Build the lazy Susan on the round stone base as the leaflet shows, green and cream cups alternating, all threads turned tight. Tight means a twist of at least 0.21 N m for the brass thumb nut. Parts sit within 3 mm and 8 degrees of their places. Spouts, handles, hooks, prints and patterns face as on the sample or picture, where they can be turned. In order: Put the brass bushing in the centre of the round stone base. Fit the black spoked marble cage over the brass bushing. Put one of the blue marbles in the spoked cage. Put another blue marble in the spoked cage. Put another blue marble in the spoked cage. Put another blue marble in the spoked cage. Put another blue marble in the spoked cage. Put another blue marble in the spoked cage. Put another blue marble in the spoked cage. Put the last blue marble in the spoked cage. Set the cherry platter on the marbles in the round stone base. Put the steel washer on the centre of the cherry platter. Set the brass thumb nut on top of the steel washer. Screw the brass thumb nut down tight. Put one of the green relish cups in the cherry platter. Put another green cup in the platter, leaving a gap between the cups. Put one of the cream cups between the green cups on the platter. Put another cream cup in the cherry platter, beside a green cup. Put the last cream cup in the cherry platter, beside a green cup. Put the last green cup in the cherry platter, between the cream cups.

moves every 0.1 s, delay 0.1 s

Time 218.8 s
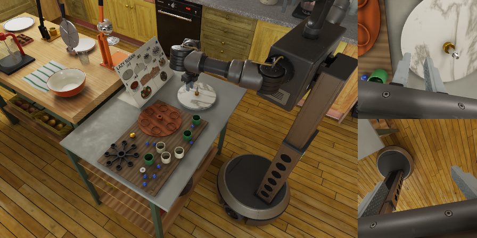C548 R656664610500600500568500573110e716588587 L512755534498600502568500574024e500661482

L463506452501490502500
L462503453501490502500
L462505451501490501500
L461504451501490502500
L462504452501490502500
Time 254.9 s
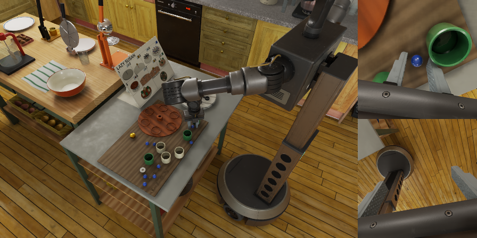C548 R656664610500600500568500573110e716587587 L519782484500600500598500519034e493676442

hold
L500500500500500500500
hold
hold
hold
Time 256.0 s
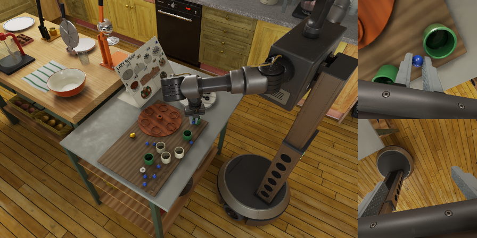C548 R656664610500600500568500573110e716587587 L520772486500600500598500520018e492670443

L523488550499488500500
L525496554500487500500
L524501554500487500500
L522501555500487500500
L519501556500487500500
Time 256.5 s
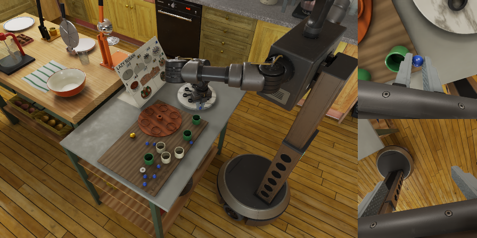C548 R656664610500600500568500573110e716587587 L530766509500600500592500539018e496667469

L516501557500487500500e522502551
L512501558501487500500e524500548
L508501559501487500500e526503545
L505501559501487500500e527504541
L502501559500487500500
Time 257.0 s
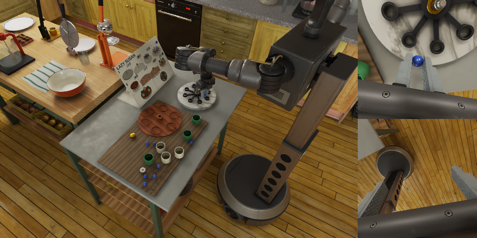C548 R656664610500600500568500573110e716587587 L538767537500600499581500558018e507669494

L500502558500488501500
L500504556501489501500
L500510548501492500500
L499515537501495500500
L499518520
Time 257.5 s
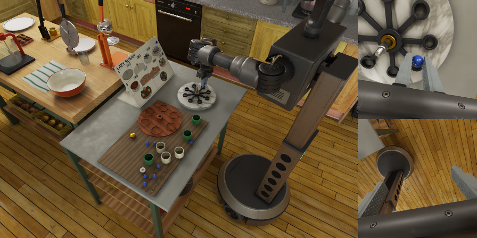C548 R656664610500600500568500573110e716587587 L539769565500600499569500573018e524672513

L499516507
L499511500
hold
hold
hold
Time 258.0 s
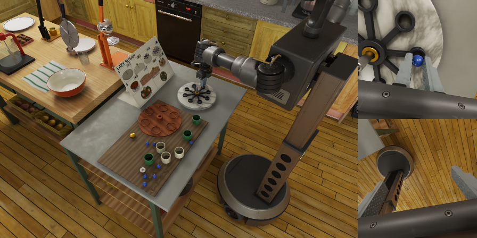C548 R656664610500600500568500573110e716587587 L539775570500600500567500574018e530677517

L500503500
L500506499
L500508499
L500507499500500500512
L500504500
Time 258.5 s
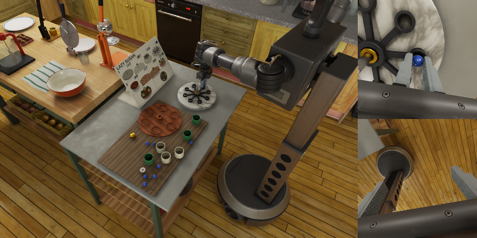C548 R656664610500600500568500573110e716587587 L539777570500600500567500574018e531678517

hold
hold
hold
hold
L500492500
L500483498500500500503
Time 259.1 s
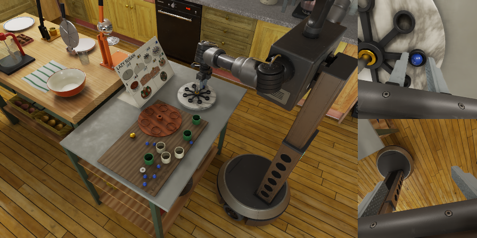C548 R656664610500600500568500573110e716587587 L539778570500600500567500574030e531679517

L501474488
L503472474
L505478458
L506487446
L503495440
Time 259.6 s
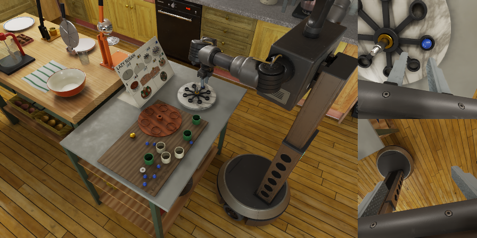C548 R656664610500600500568500573110e716587587 L540767561499600500567500574033e521672510

L499497439e467497458
L495499440e469497456
L491499440e472497455
L489500440
L486499440
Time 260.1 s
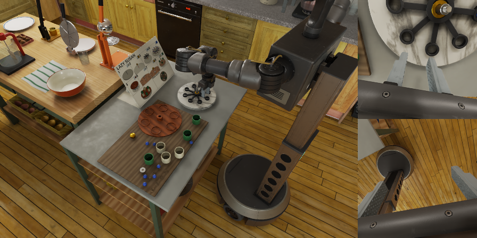C548 R656664610500600500568500573110e716587587 L539766533500600500567500574033e505671490

L486499441
L484499442
L484499442
L483499442
L482498442e491493437
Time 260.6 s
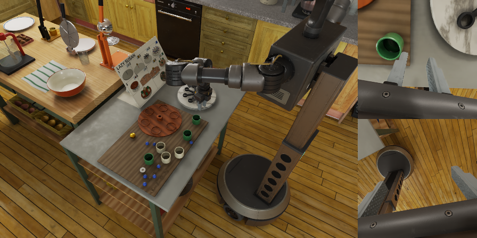C548 R656664610500600500568500573110e716587587 L531765504500600500567500574033e495670463

L482499443e495493435
L482499442e500493433
L482499443
L482499443
L483500446
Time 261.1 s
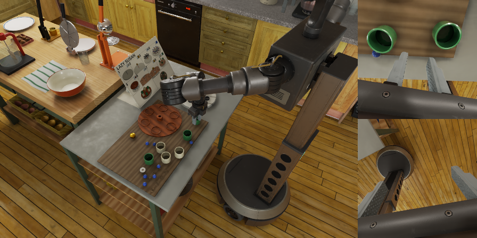C548 R656664610500600500568500573110e716587587 L522765476500600500567500574033e493667431

L485507452
L488512462
L493516477
L496515491
L499510499
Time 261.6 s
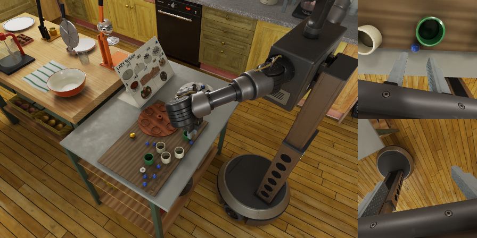C548 R656664610500600500568500573110e716587587 L515768455500600500567500574033e500667405

L500504501
hold
hold
L500507500
L500515500
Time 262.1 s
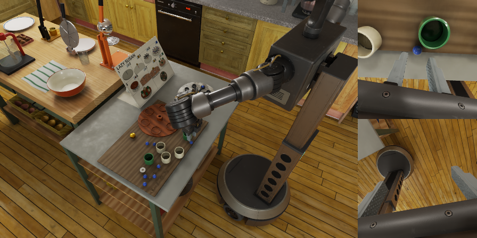C548 R656664610500600500568500573110e716587587 L515771455500600500567500574033e500668406

L500523500e498509508
L500525500
L500522501
L501515500
L500507500
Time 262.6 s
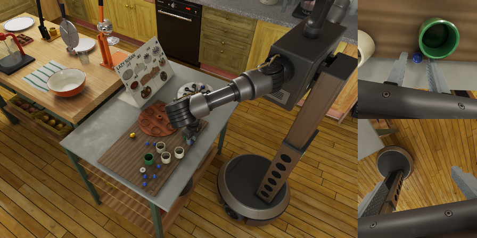C548 R656664610500600500568500573110e716587587 L515781455500600499567500574033e499673409

hold
L500500500
L500500500500500500483
hold
hold
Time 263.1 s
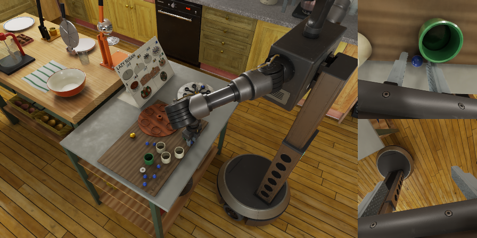C548 R656664610500600500568500573110e716587587 L515782455500600500567500574029e499674409

hold
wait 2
L500491500
L500481502
L500467509
L500462517
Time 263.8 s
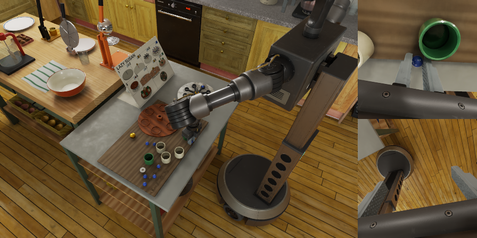C548 R656664610500600500568500573110e716587587 L515779455500600500567500574018e499672409

L499466534
L498477548e483489548
L497489559
L496497562
L497501563
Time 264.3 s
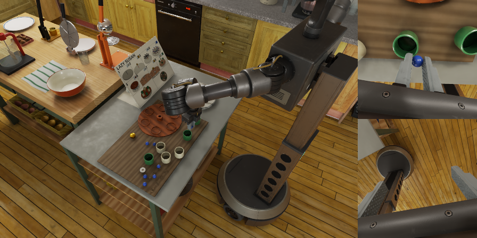C548 R656664610500600500568500573110e716587587 L515766473500600500567500574018e494667424

L497501562
L498500561
L498500562
L498501562
L498501563e511500558
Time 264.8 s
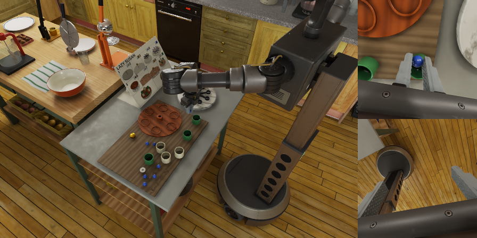C548 R656664610500600500568500573110e716587587 L513766503500600499567500574018e493668454

L499501562
L500500562
L502500562
L504500562
L507500562
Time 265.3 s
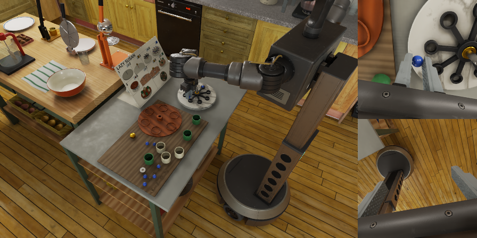C548 R656664610500600500568500573110e716587587 L513767533500600499567500574018e501669482

L510501561
L515502560
L519504557
L519509548
L515514536
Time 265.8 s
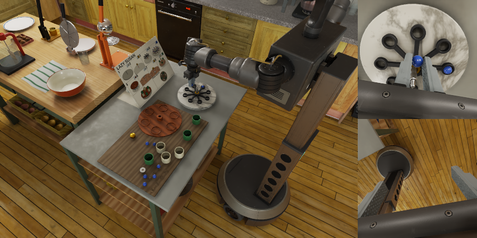C548 R656664610500600500568500573110e716587587 L520768563501600499567500574018e520672509

L508517520
L502517508
L499511501
hold
L499500500
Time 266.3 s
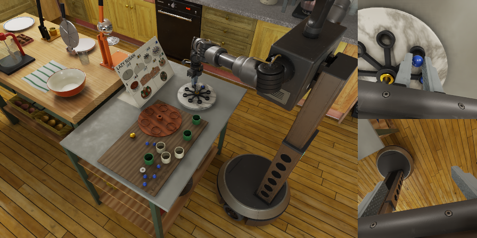C548 R656664610500600500568500573110e716587587 L524775573500600499567500574018e534679519

hold
hold
L500504500
L499507499
L500509499
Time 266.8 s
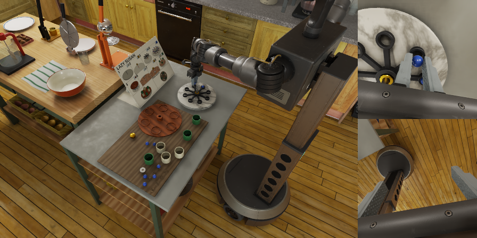C548 R656664610500600500568500573110e716587587 L524775573500600500567500574018e534679519

L499507500500500500512
hold
hold
L500500500
hold
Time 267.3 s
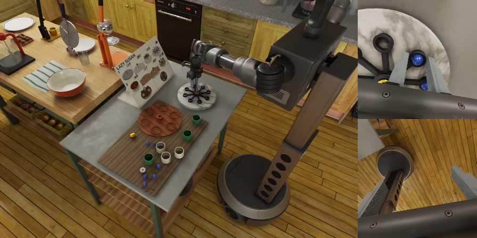C548 R656664610500600500568500573110e716587587 L524778573500600500567500574030e536681520

hold
L500491499
L499482497500499500503
L494474487
L488473474500498500500
L480478460500497500500e451479459
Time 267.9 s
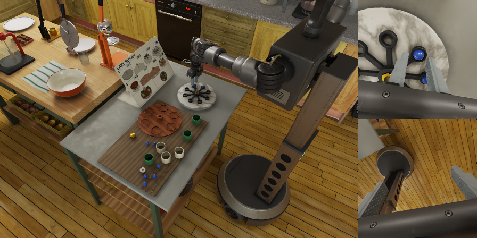C548 R656664610500600500568500573110e716587587 L523772571500600500567500574032e530677517

L475487450500495500500e452485453
L473495444500495499500
L474498444500495499500
L474499444500495500500
L475499445500494500500
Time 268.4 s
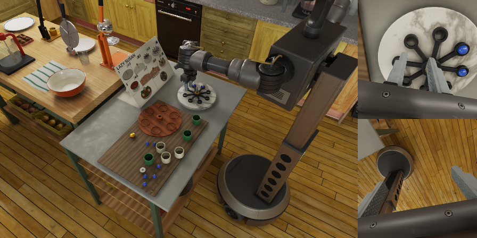C548 R656664610500600500568500573110e716587587 L511766548500600500561500579033e508670494

L474498444500494500500
L473498443500494499500
L473499444500495499500
L473499444499495500500e487494448
L474499444499495500500e490492449
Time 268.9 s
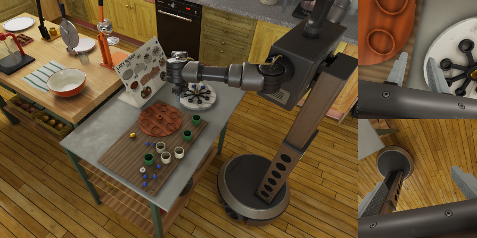C548 R656664610500600500568500573110e716587587 L498765521500600501554499584033e495669467

L474498444499495500500
L474499444500494500500
L473498445500494500500
L474499444500495500500
L473499444500495500500
